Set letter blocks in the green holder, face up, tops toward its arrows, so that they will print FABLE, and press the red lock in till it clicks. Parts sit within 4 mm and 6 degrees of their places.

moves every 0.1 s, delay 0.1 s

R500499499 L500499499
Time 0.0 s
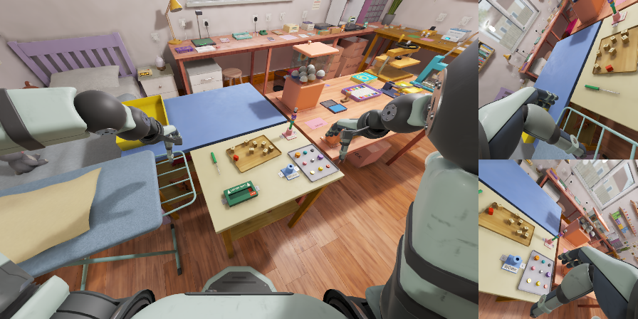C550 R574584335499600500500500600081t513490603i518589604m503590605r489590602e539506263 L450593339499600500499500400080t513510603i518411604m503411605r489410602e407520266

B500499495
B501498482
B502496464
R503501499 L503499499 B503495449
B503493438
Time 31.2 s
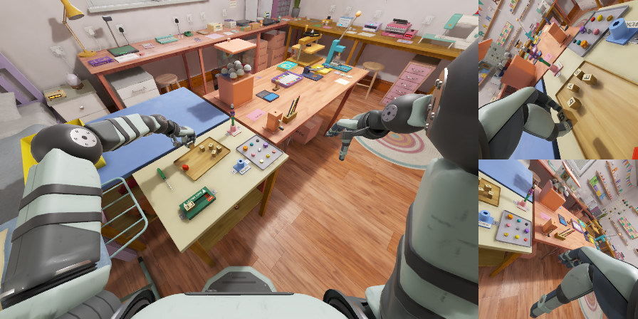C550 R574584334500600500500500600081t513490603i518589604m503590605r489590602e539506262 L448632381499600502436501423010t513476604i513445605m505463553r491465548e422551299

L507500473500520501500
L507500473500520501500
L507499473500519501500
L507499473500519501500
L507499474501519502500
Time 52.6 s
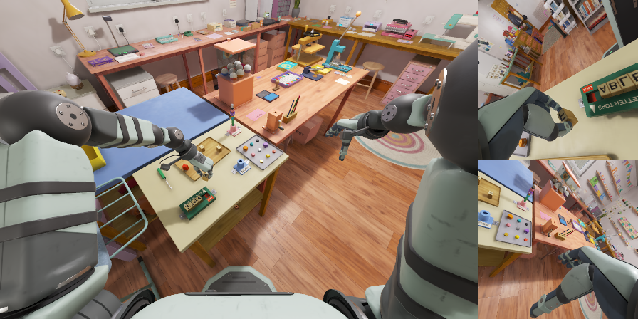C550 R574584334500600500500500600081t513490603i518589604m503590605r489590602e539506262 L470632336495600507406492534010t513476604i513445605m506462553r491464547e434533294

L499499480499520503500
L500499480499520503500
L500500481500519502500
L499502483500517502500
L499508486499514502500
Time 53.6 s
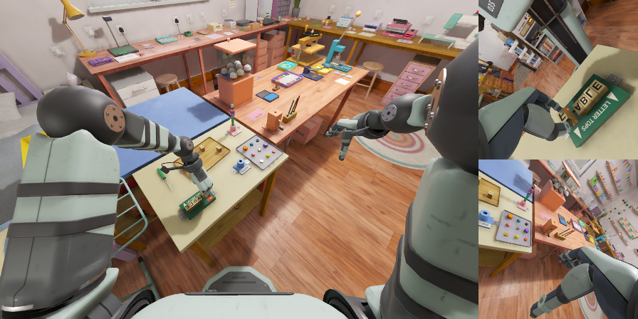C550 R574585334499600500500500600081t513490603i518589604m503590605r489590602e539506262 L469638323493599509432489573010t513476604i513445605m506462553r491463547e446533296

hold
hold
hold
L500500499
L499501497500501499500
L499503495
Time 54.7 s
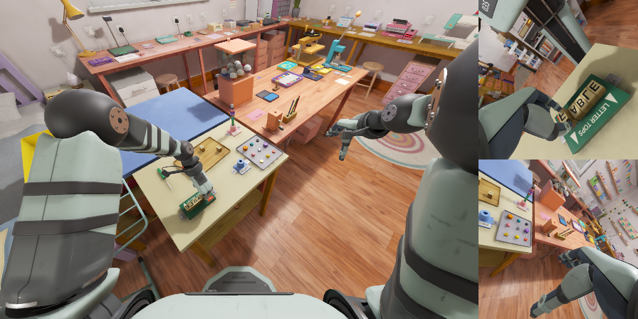C550 R574584334499600500500500600081t513490603i518589604m503590605r489590602e539506262 L469641321494599509433490574010t513476604i513446605m506462553r491463547e446534296

L497504500494500494500
L497504500495500494500t501490497i501509497
L497504499496500496500t500495499i500504499
L499503499t500501500i500499500
L500502499499500499500
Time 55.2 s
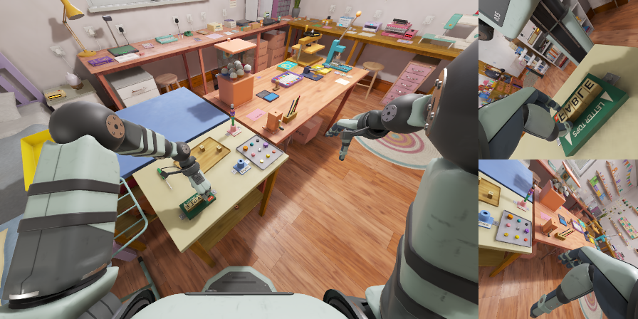C550 R574584334500600500500500600081t513490603i518589604m503590605r489590602e539506262 L468644321503600500433502574011t513477604i513445605m506462553r491463547e439541299

L500500499
Lt500501500i500499500
Lt500502500i500498500
Lt500504500i500496500
Lt500502500i500498500m500500501r500501501
L500498499t500504500i500496500m500501505r500501504
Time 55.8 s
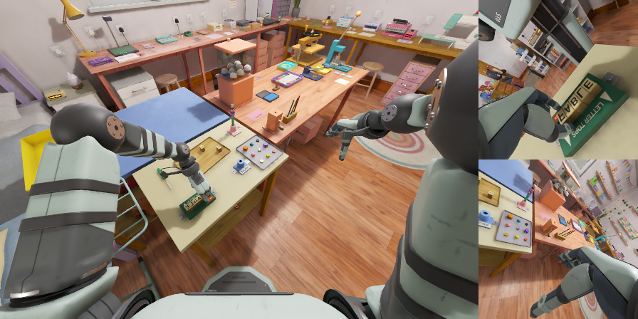C550 R574584334500600500500500600081t513490603i518589604m503590605r489590602e539506262 L468644321503600500433503574015t513480604i513442605m506462553r491463547e439542300

L500493499m500501506r500501504
L499484500i500497500m500501506r500501505
L497477503500498500500m500500504r500501504
L492476511500495500500m500500503r500501504
L485480521500491501500
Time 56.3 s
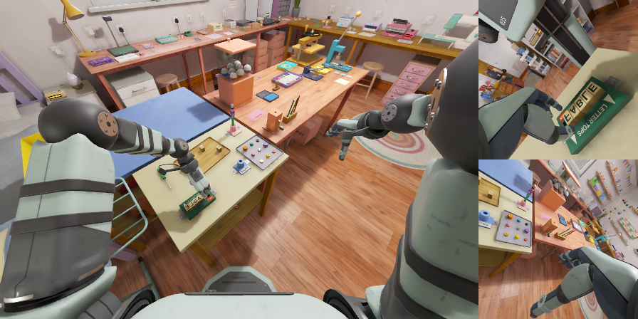C550 R574584334499600500500500600081t513490603i518589604m503590605r489590602e539506262 L467639322503600500432502573020t513484604i513438605m506464560r491465553e438538298

L477489531500486501500
L472496537499483501500
L470500540499482501500
L471500541500482501500
L472501540501482501500
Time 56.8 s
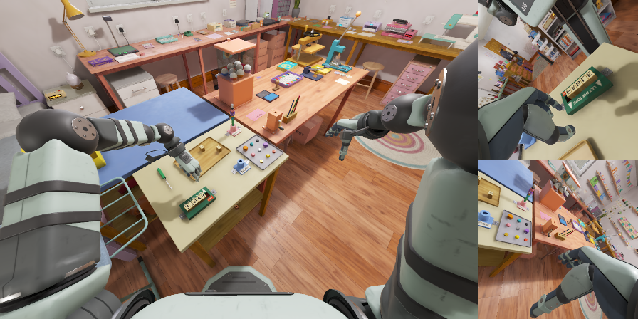C550 R574584334500600500500500600081t513490603i518589604m503590605r489590602e539506262 L456633339502600499416502554021t513484604i513437605m506464562r491466555e426545298

L473502539501483502500
L475506535501485502500
L480509528501487501500
L488508516500492501500
L495504506
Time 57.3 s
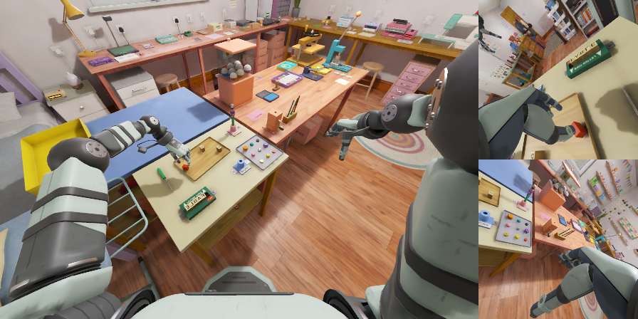C550 R574584334500600500500500600081t513490603i518589604m503590605r489590602e539506262 L442636359500600500404500527021t513484604i513437605m506464562r491466555e420563300

L500500501501499500500
hold
hold
hold
L501501499
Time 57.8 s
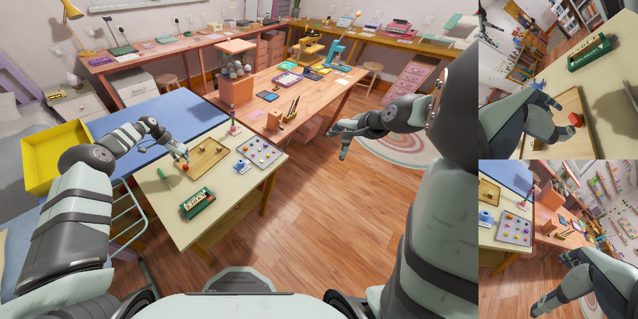C550 R574584334500600500500500600081t513490603i518589604m503590605r489590602e539506262 L441637361500600500403500524021t513484604i513437605m506464562r491466555e420566301

L503505499
L504510498
L503515498
L502517498t500498500i500502500
L501512498t500494500i500506500
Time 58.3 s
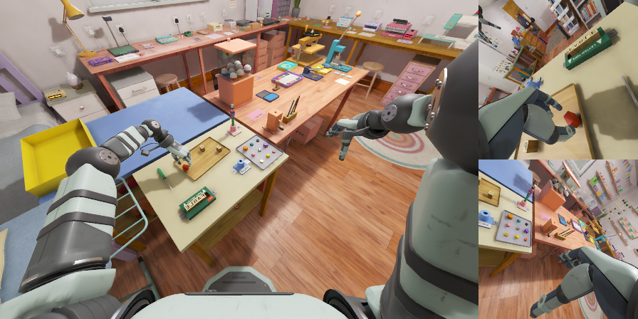C550 R574584334500600500500500600081t513490603i518589604m503590605r489590602e539506262 L442642361500600500403500524021t513484604i513437605m506464562r491466555e421569301

L501506498t500491500i500509500
Lt500496500i500505500
Lt500497500i500505500
Li500503499
Lt500494499i501507498m500500499r500500498
Lt501489497i502511497m500500497
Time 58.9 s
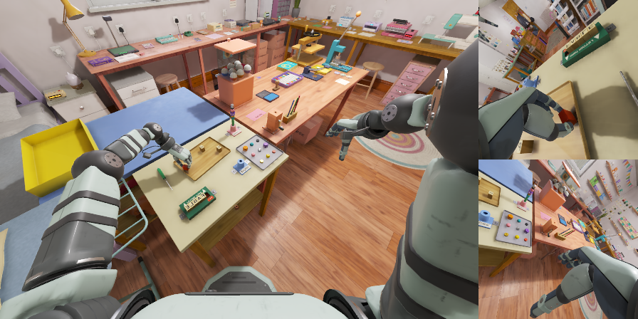C550 R574584334500600500500500600081t513490603i518589604m503590605r489590602e539506262 L442645361500600500403500524011t513478605i513445606m506464562r491466555e421572302

L501498499r500500497
L501493498t501488497i501511497m500500497
L501483497m500500497r500500498
L503475495501501500500r500500498
L510472488501505501500m500500497r500500498
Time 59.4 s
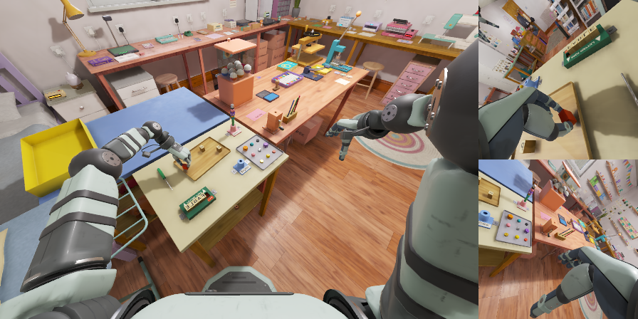C550 R574584334500600500500500600081t513490603i518589604m503590605r489590602e539506262 L442641361500600500403500524009t513477604i513446605m506463557r492466552e421566301

L518475479502509502500
L527483470502513502500m500500497r500500498
L533491464502516503500
L534496461502518504500
L534498461502518504500m500499499r500499498
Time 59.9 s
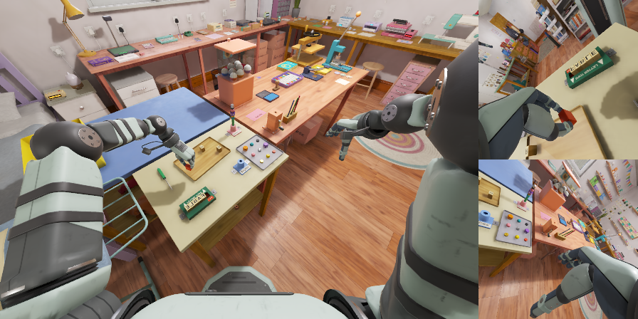C550 R574584334500600500500500600081t513490603i518589604m503590605r489590602e539506262 L454632348496600504410494544009t513477604i513446605m506463554r492466549e429544298

L535499461502518504500
L534500462501517504500
L530503466501515503500
L524508473501513503500
L514514484500508502500
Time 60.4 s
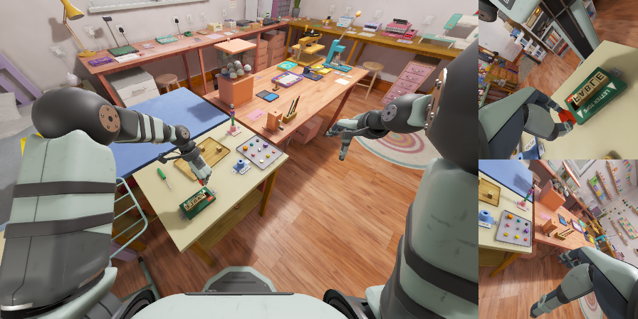C550 R574584334499600500500500600081t513490603i518589604m503590605r489590602e538506263 L468633330491599509427487567010t513477604i513446605m506463553r492465547e445533296

L505517492500503501500
L501513497
L500506499
L500502499
hold
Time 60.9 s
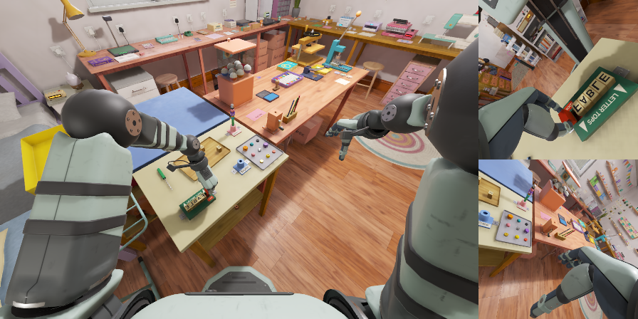C550 R574585334500600500500500600081t513490603i518589604m503590605r489590602e539506262 L472639325490599510432486572010t513477604i513446605m506463553r492465547e451535296

hold
hold
hold
L499500498500501499500
L497501497499501499500
L496502495499501499500
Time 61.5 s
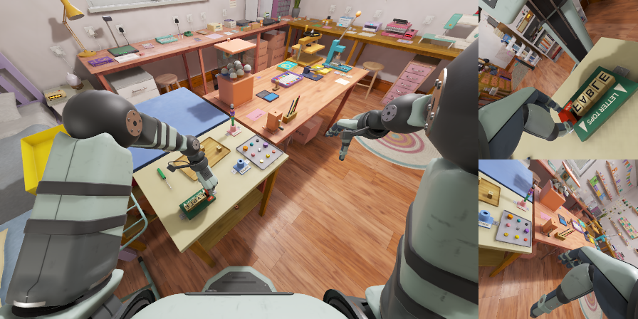C550 R574584334499600500500500600081t513490603i518589604m503590605r489590602e539506262 L472640325491599510432486572010t513477604i513446605m506463553r492465547e451535297

L496503495499501499500
L498503495
L500504496500501500500
L501504497499501499500
L500504499496500497500
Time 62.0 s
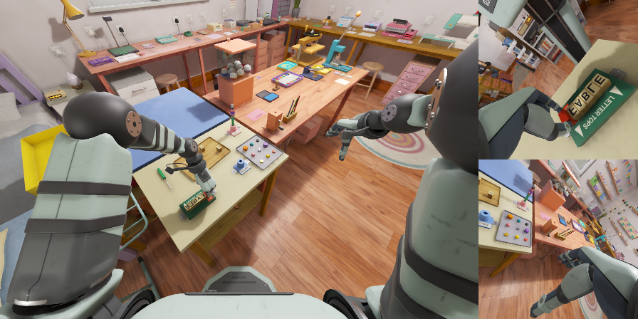C550 R574584334500600500500500600081t513490603i518589604m503590605r489590602e539506262 L471641324492599509433488574010t513477604i513446605m506463553r492465547e450536297

L498504501495500495500
L497504501495500495500
L498503500496500495500t500493498i501507498r500499500
L499502500497500497500t500499500i500501500r500499500
L499502499498500498500t500501500i500499500r500501500
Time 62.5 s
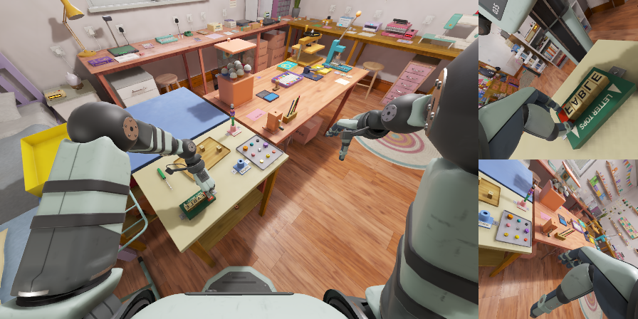C550 R574584334500600500500500600081t513490603i518589604m503590605r489590602e539506262 L471644324499600501433499574010t513477604i513446605m506463553r492465547e445542300

Lr500501500
Lt500501500
Lt500501500i500499500
Lt500504500i500496500
L500498499i500495500
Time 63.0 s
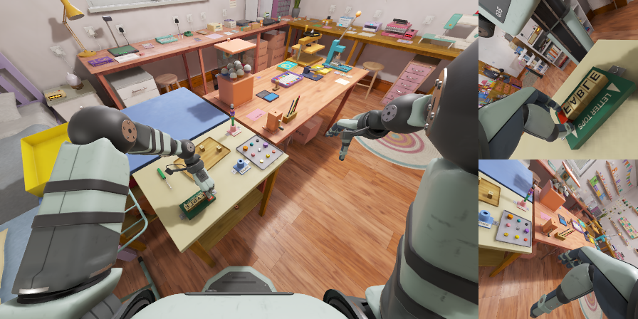C550 R574584334499600500500500600081t513490603i518589604m503590605r489590602e539506262 L470644324501600499433501574013t513479605i512444605m506463553r492465547e443544301

L500494499m500501503r500500502
L500490500t500501500m500501506r500501505
L498488502m500501506r500500505
L495489504m499500505r500501505
L492493508m499500504r500500504
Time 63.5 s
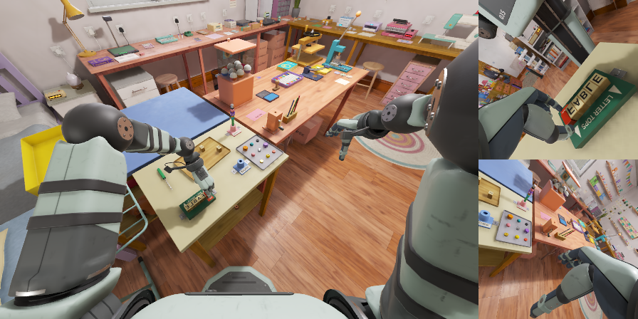C550 R574584334499600500500500600081t513490603i518589604m503590605r489590602e539506262 L470641324501600499433501574018t512482605i512439605m506464558r492466551e442542300

L491498509
L494502506
L497505502i500501500
L499505500
L499505500
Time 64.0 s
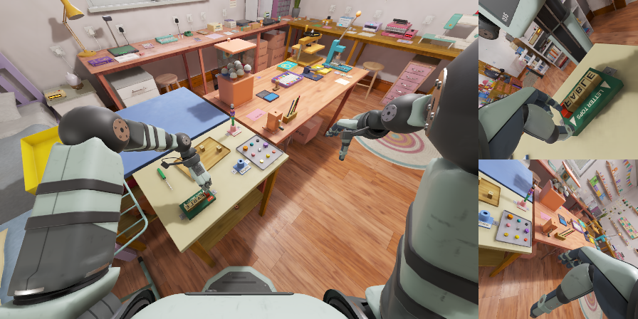C550 R574584334500600500500500600081t513490603i518589604m503590605r489590602e539506262 L467641328501600499433501574018t512483605i513439605m505464562r492466555e440544301

L499507499
L499509499
hold
hold
L498512500
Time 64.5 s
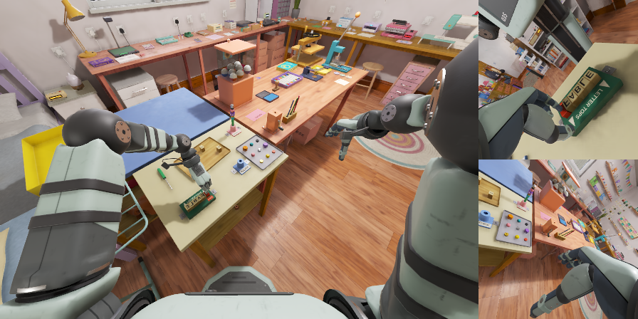C549 R574585335499600500500500600081t513490603i518589604m503590605r489590602e538506264 L467641329502600499433502574018t512483605i513439605m505464562r492466555e439545302

L498514499
L498514499
hold
hold
Lt500502500i500497502
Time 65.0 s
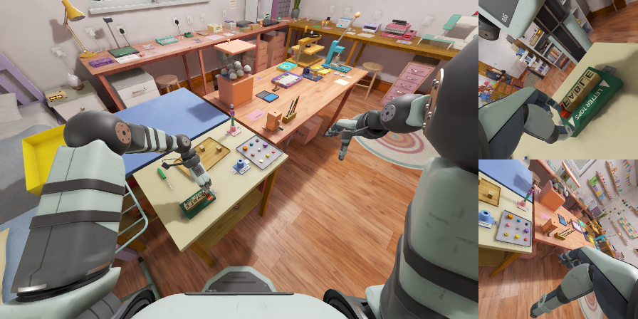C549 R574585335499600500500500600081t513490603i518589604m503590605r489590602e538506264 L467642329503600499433503575018t512483605i512440604m505464562r492466555e438546303

L498512499t500506500i500492502
L498508499t500509500i501487501
L498499499t500511500i501482501
L499486498t500510500i501478500
L501471497i501482498
L501461497i500499499
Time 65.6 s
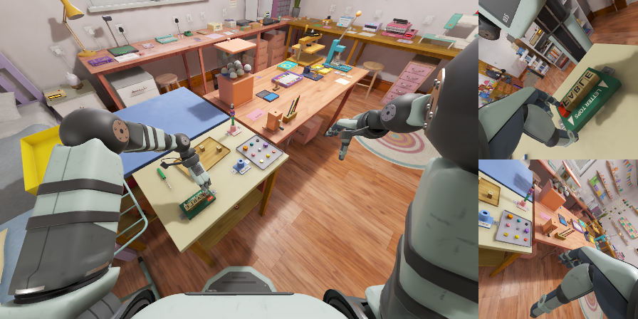C550 R574585335500600500500500600081t513490603i518589604m503590605r489590602e539506262 L467640328502600499433502574038t512494605i513423606m505464562r492466555e439543300

L501460497i499506500
L500462498i499507501
L500466499
L500471500
L500481499
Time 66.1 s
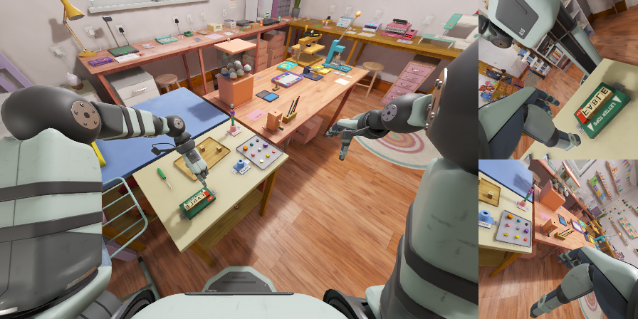C550 R574584334500600500500500600081t513490603i518589604m503590605r489590602e539506263 L467620328501600500433501574041t512498605i513424606m505464562r492466555e437531294

L500490498
hold
hold
hold
hold
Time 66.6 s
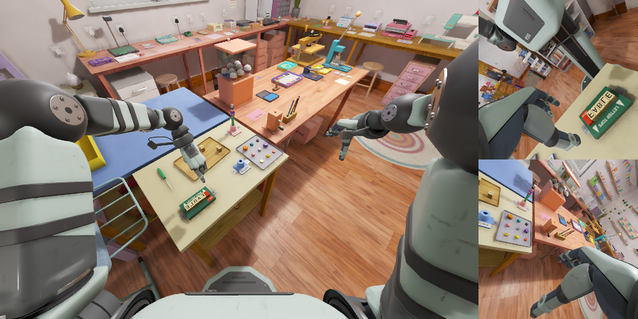C550 R574584334499600500500500600081t513490603i518589604m503590605r489590602e539506262 L467615328501600500433501574041t512498605i513424606m505464562r492466555e436529292

hold
hold
hold
hold
hold
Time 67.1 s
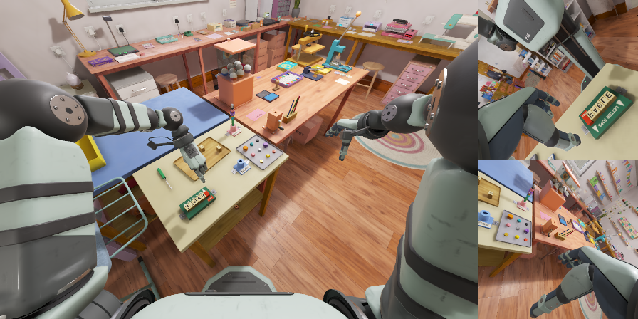C550 R574584334499600500500500600081t513490603i518589604m503590605r489590602e539506262 L467615328501600500433501574041t512498605i513424606m505464562r492466555e436529292

hold
hold
hold
hold
hold
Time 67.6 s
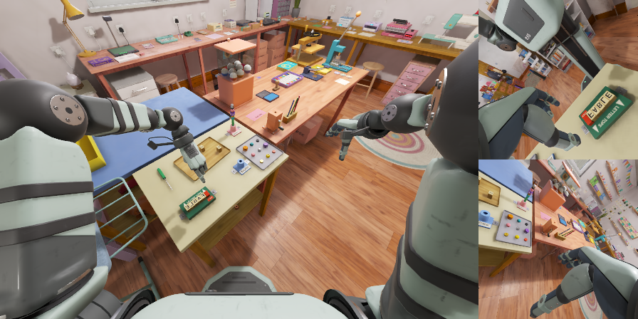C550 R574584334499600500500500600081t513490603i518589604m503590605r489590602e539506262 L467615328501600500433501574041t512498605i513424606m505464562r492466555e436529292

done
